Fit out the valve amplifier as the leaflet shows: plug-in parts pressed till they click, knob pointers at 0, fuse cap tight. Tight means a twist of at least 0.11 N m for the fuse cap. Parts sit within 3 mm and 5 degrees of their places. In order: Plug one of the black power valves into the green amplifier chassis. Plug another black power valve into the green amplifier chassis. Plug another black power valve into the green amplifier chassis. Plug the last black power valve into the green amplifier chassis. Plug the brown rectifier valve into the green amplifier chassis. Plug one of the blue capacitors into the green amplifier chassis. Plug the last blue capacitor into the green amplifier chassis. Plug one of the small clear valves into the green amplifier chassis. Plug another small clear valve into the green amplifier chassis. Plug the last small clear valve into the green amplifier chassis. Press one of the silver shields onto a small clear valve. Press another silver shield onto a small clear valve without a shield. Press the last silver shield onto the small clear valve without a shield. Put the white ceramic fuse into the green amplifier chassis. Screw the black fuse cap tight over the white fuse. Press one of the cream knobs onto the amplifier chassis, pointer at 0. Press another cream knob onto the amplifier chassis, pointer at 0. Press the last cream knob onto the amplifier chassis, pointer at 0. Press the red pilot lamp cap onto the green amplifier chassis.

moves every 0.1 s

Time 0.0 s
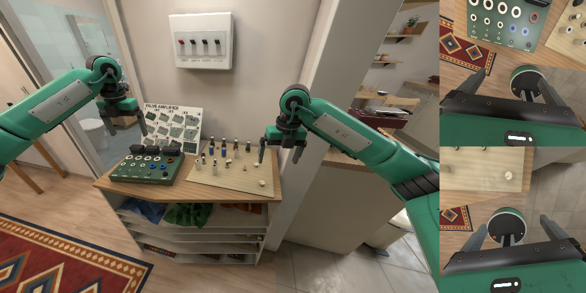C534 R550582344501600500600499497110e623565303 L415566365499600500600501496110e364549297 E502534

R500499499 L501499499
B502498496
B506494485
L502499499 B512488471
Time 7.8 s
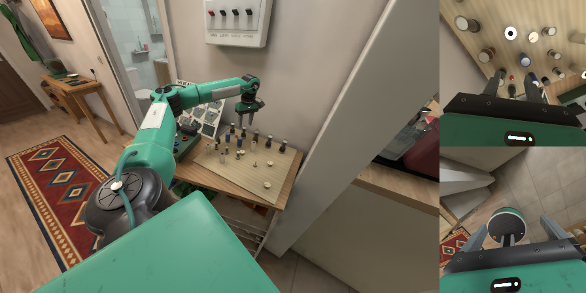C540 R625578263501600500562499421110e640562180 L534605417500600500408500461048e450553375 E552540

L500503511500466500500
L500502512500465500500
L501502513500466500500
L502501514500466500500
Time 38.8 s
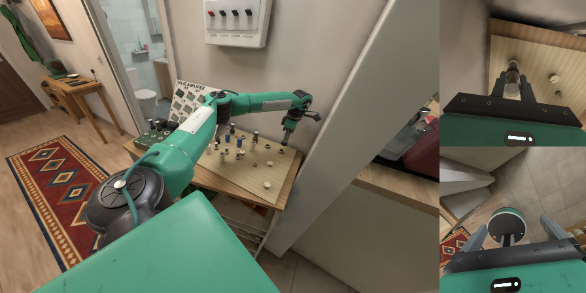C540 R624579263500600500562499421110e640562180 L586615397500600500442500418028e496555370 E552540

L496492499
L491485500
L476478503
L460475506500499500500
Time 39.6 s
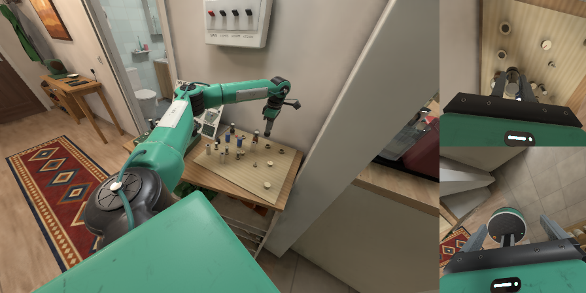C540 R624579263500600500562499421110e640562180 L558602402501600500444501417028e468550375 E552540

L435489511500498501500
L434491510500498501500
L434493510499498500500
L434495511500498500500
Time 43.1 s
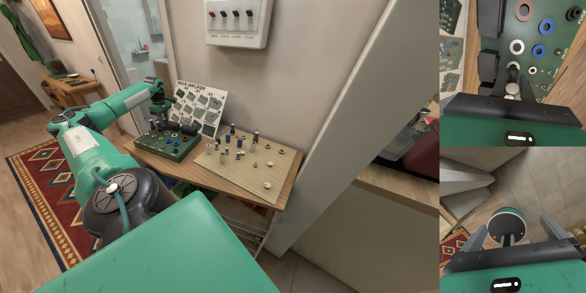C540 R625579263501600500562499421110e640562180 L422609427500600500456500410028e387560340 E552540

L500512498e500505499
L499510499e501502501
L499507499
L500506498
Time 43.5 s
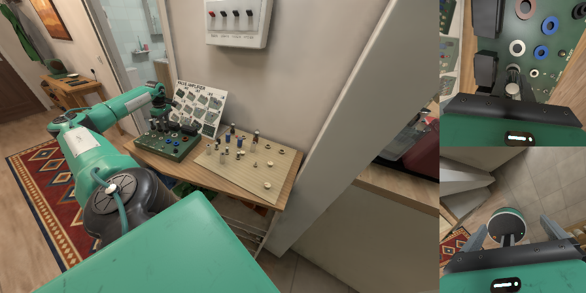C540 R625579263501600500562499421110e640562180 L421613427500600500456500410028e387561340 E552540

L500506498
L500507499
L500509499
L500510500
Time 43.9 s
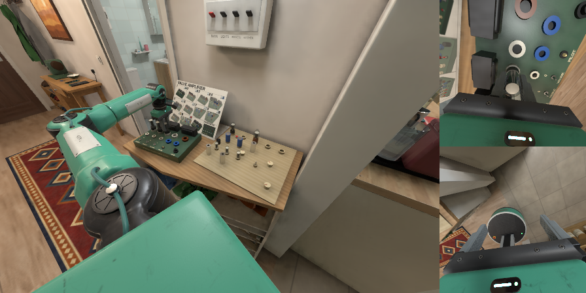C540 R625579263501600500562500421110e640562181 L421616427500600500456500410028e387561340 E552540

L500511500500500500500
hold
hold
hold
L500502499
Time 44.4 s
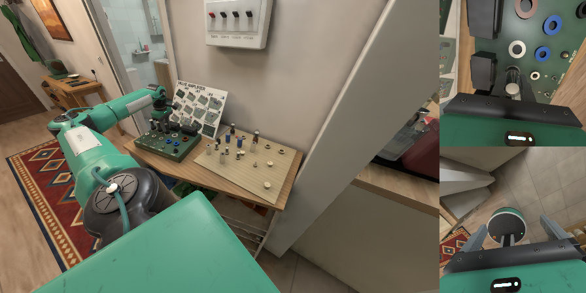C540 R625579263500600500562500421110e640562181 L421616428500600500456500410028e387561341 E552540

L500498499
L500497499
hold
hold
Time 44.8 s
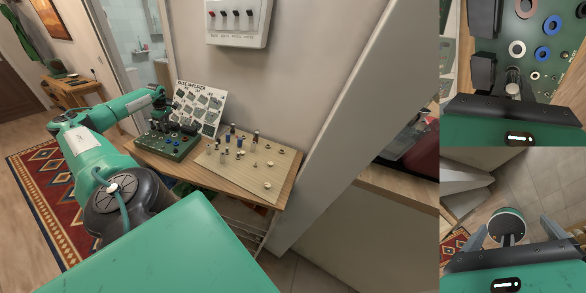C540 R625579263501600500562499421110e640562180 L421616427500600500456500410028e387560340 E552540

L500497499501500500514
L500497499501500500510
hold
hold
L500498499
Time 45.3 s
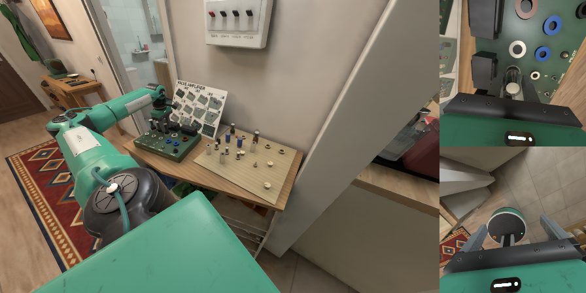C540 R625579263501600500562499421110e640562180 L421616427500600500456500410038e387560340 E552540

L500491499
L500482499
L500469498
L501459497e504501505
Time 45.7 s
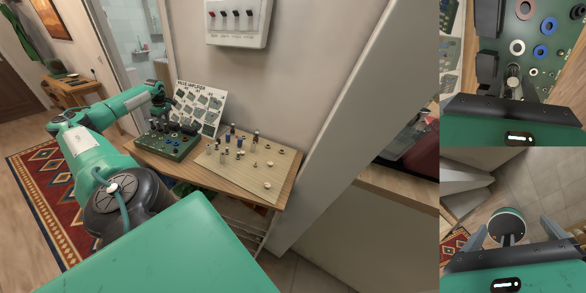C540 R625579263501600500562499421110e640562180 L421609427500600501457500410038e387560340 E552540

L507461496e506501508
L517469496e508501509
L535478493501501502500
L552482492502502504511
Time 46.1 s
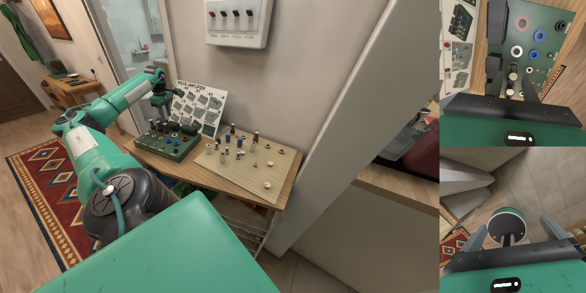C540 R625579263501600500562499421110e641562180 L429596426499600501456501410038e389560343 E552540

L561487492502503506500
L564490495503503507500
L565494499504503507500
L564495502504504507500
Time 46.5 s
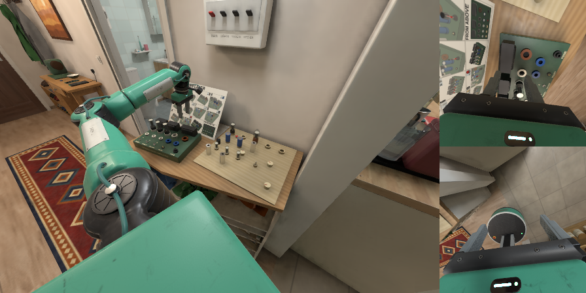C540 R625579263501600500562499421110e640562180 L455592424489599506452500412049e399557353 E552540

L564496505504504507500
L564497508504504507500
L564498512505503507500
L563499516505503507500e560490528
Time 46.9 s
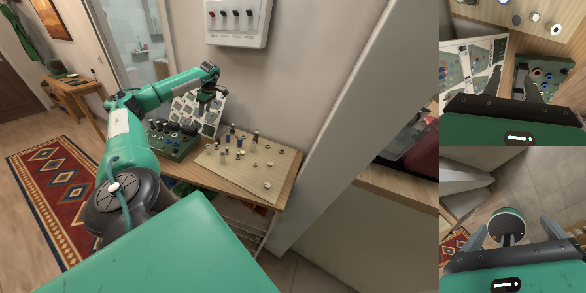C540 R625579263501600500562499421110e640562180 L482591428480597513448500415049e419553365 E552540

L561502519504504507500
L560506522504504506500
L557515523504503505500
L552522524504502504500
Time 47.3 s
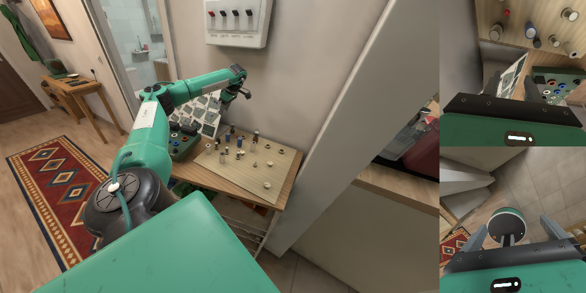C540 R625579263501600500562499421110e640562180 L507594437471594519444499417049e445551374 E552540

L540529520503501503500
L527533514
L512527507
L503518502
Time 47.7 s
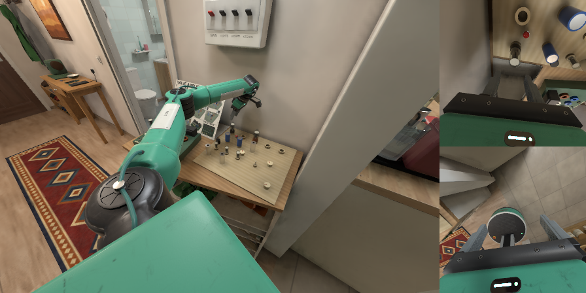C540 R624579263500600500562499421110e640562180 L519607443469593521443499418049e461554375 E552540

L499508500
L499502499
hold
hold
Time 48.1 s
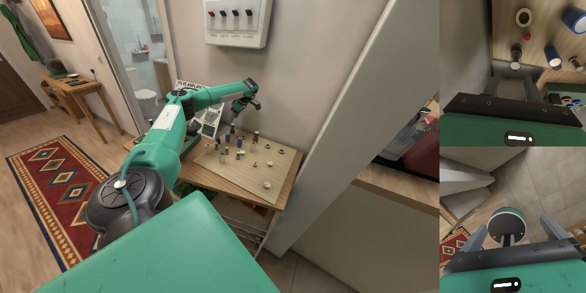C540 R625579263501600500562499421110e640562180 L519609444469593521443500418049e461556376 E552540

hold
hold
L499498498
hold
L499498498
L499499498
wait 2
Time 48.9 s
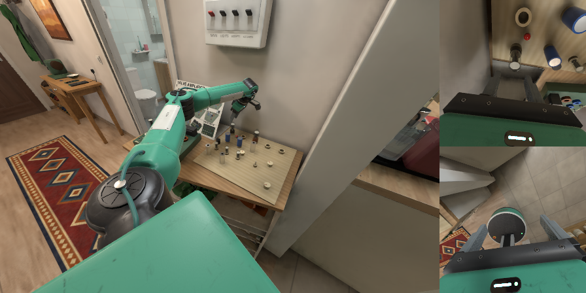C540 R625579263501600500562499421110e640562180 L519610443469593521443500418049e461556376 E552540

L499503498
L498509498
L498517498
L499522498e504506500
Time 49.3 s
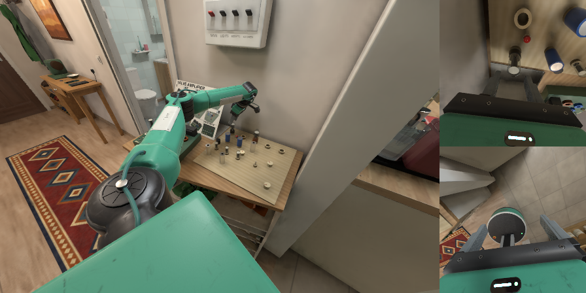C540 R625579263501600500562499421110e640562180 L519615443469593521443500418049e460557376 E552540

L499524498
L500522499
L500517499
L500510499
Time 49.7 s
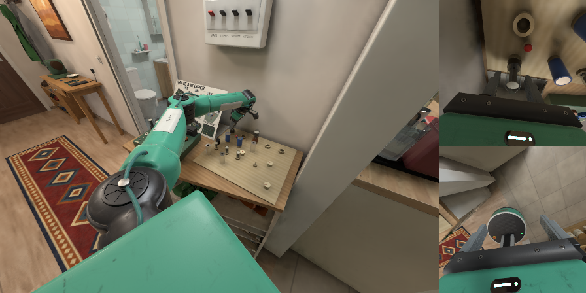C540 R625579263501600500562499421110e640562180 L519624443469593521443500418049e461560375 E552540

L500504498
L500502498
hold
hold
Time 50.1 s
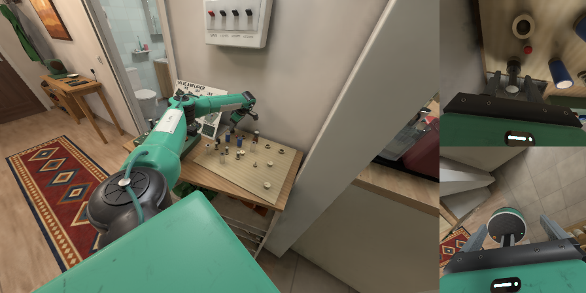C540 R625579263501600500562499421110e640562180 L519625443469593521443500418049e461561376 E552540

L500498499500500500460
L500498499500500500460
L500498498500500500466
hold
L500497498
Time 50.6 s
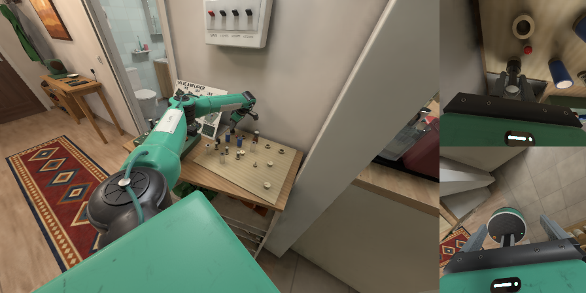C540 R625579263501600500562499421110e640562180 L519625443469593521443500418028e461561376 E552540

L500492499
L500485499
L499476498
L499470498
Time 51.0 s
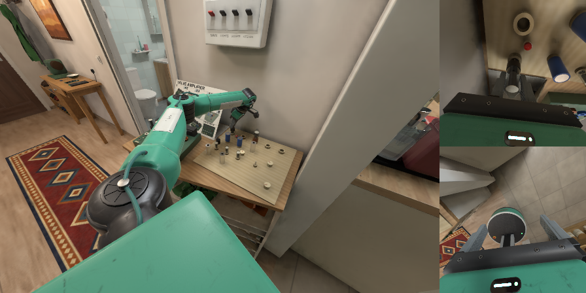C540 R624579263501600500562499421110e640562180 L519620443469593521443500418028e461559375 E552540

L499472498
L499480498
L500489499
hold
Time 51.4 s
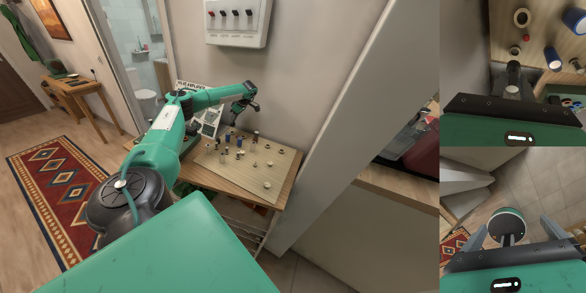C540 R625579263501600500562499421110e640562180 L519612443469593521443500418028e460556376 E552540

hold
hold
L498492497
L494485494
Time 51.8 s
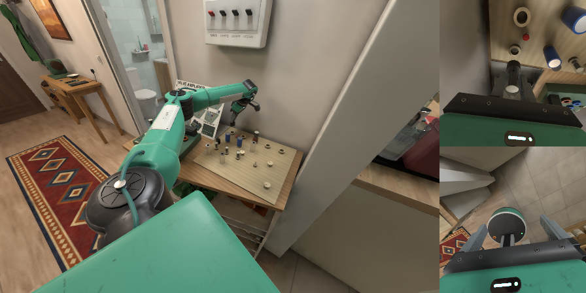C540 R624579263501600500562499421110e640562180 L518610443469593521443500418028e460556375 E552540

L483478487
L471474479
L459475473500498500500
L451479469500497500500
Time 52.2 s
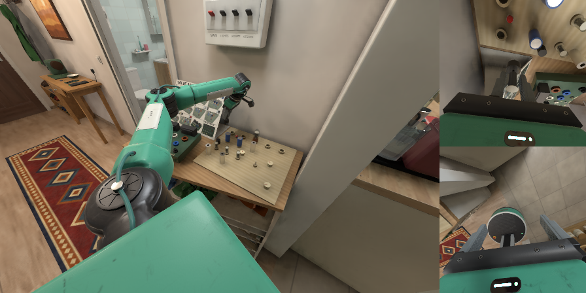C540 R624579263500600500562499421110e640562180 L505601434469593522444501417028e445553374 E552540

L446485470500496500500
L443489472499496500500
L441493476499496500500
L440495479499496501500
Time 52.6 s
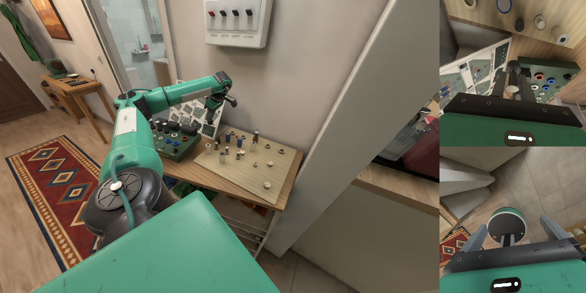C540 R625579263500600500562499421110e640562180 L482597424468593520448501414028e422554367 E552540

L438498483499496501500
L437499487500496500500
L437501491500496500500
L437502494500496500500
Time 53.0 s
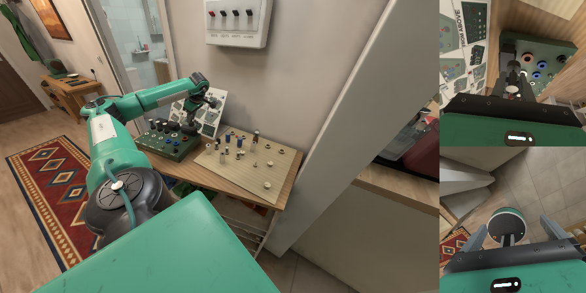C540 R625579263501600500562499421110e640562180 L456598420467593518453500412028e402556355 E552540

Re499500501 L439503498500497500500e469507473
L443505502500498500500e474508476
L454507503500498500500e482505482
L466510502e488502487
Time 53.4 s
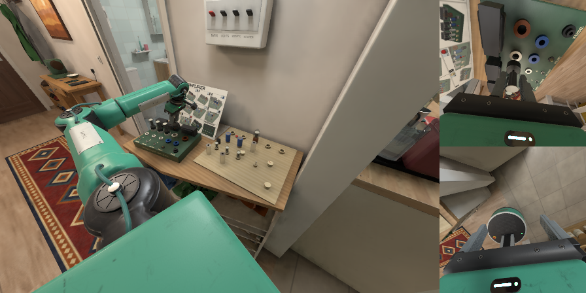C540 R625579263501600500562499421110e640562180 L435601421467593516456500410028e391558344 E552540

L483510501e494502493
L494510500
L499506499
hold
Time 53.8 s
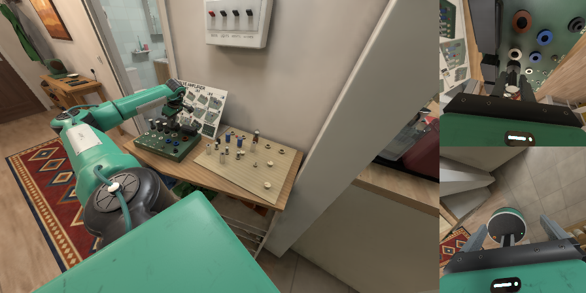C540 R625579263501600500562499421110e640562180 L432605422467593516456500410028e389559342 E552540

hold
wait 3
L501499499
hold
hold
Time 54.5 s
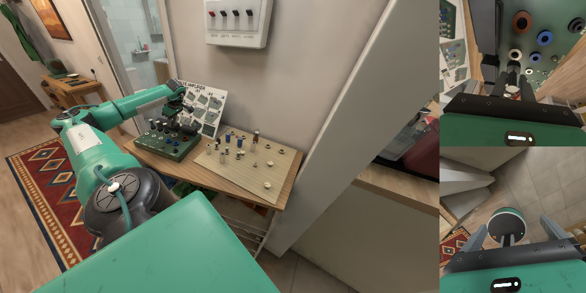C540 R625579263501600500562499421110e640562180 L432605422467593516456500410028e389559342 E552540

L500498499
hold
L500499499
L500505499
L500512498
L499514498
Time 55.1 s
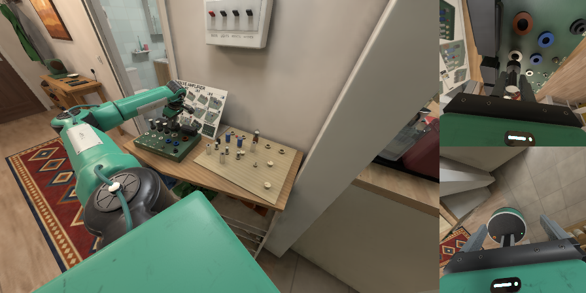C540 R625579263501600500562499421110e640562180 L432608422467593516456500410028e389559342 E552540

L499512499
L500510499
L500509499
L500508498
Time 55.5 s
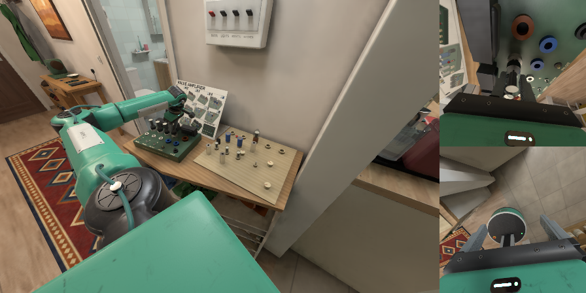C540 R625579263501600500562499421110e640562180 L432613422467593516456500410028e389558342 E552540

L500509499
L500510500
L500511500500500500500
L500509500
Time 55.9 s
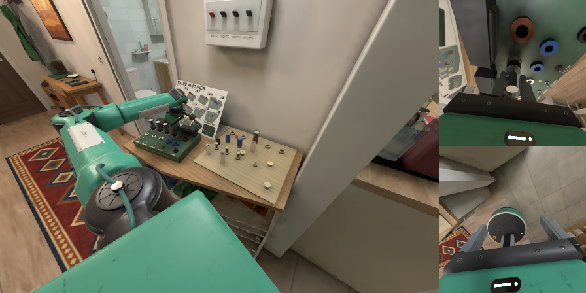C540 R625579263501600500562500421110e640562181 L432615422466593517457500410028e389558343 E552540

hold
hold
L499503500
L499498500
L499497499
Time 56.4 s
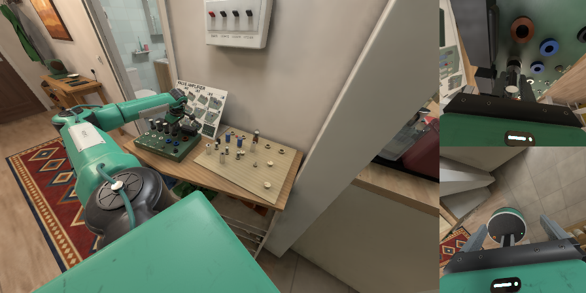C540 R625579263500600500562499421110e640562181 L432615422466593516457500410028e389558343 E552540

hold
hold
hold
L500497499501500500514
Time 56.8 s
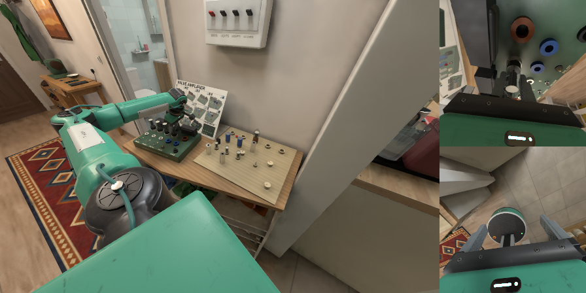C540 R625579263501600500562499421110e640562180 L432615422467593516457500410028e389558342 E552540

L500497499501500500510
hold
hold
L500498499
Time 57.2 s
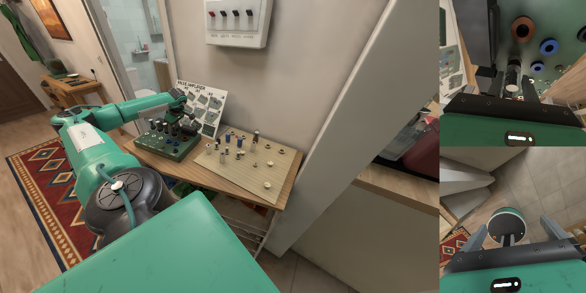C540 R625579263501600500562499421110e640562180 L432614422467593517457501410038e389558342 E552540

L500492499
L500482499
L500468498e502502502
L500459498e503504503
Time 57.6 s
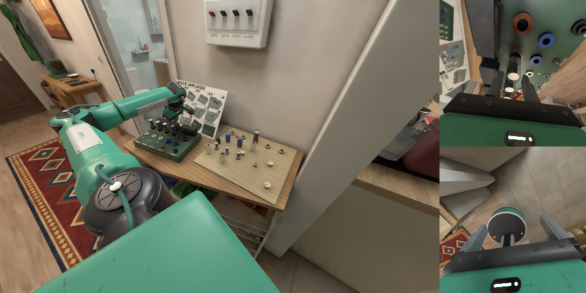C540 R625579263501600500562499421110e640562180 L432605422467593517457501410038e389558342 E552540

L504463498
L510473498500501500500
L527486499499504501500
L545494499500508501500
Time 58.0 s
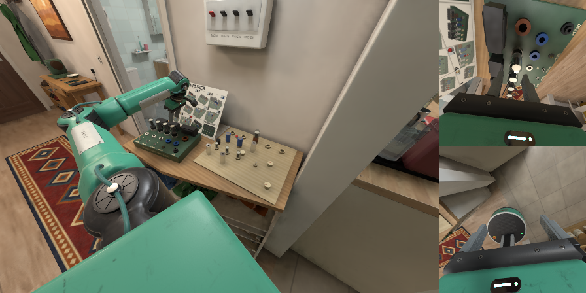C540 R625579263501600500562499421110e641562181 L440596422467593518453500412038e392558345 E552540

L559499499500513500500
L565499499500516500523
L567499499500518500500
L567498499500519500500
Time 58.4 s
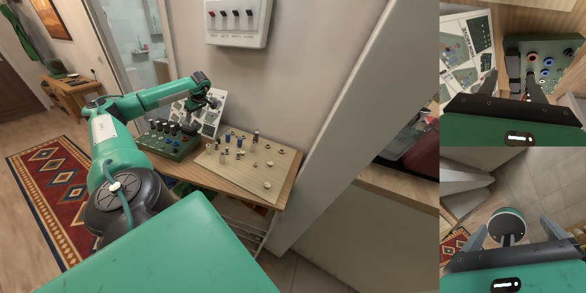C540 R625579263501600500562499421110e640562180 L466596422471593525434500425061e403556355 E552540

L567498499500520500500
L568499499500521499500
L568499499501522499500e540494521
L567499499501522499500e541494520
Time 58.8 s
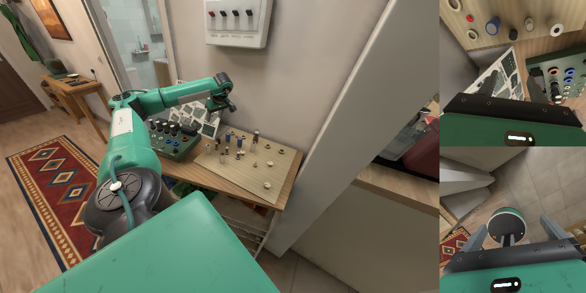C540 R625579263501600500562499421110e640562180 L495597422481593532414500449061e418554365 E552540

L567499498501521500500e544494519
L567501498500521500500e545496517
L568502498500520500500e547496515
L567504498500519499500e549497513
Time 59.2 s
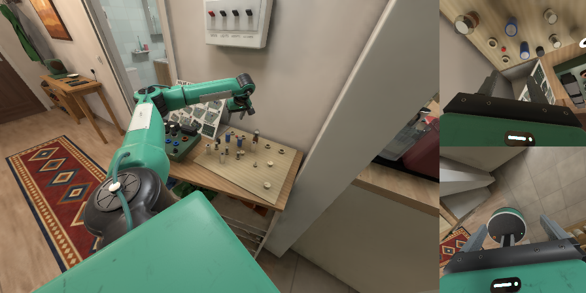C540 R625579263501600500562499421110e640562180 L523597421490593536403499476061e436552372 E552540

L567505498500517499500
L564507498500515499500
L556511498501510500500
L544514498501506500500
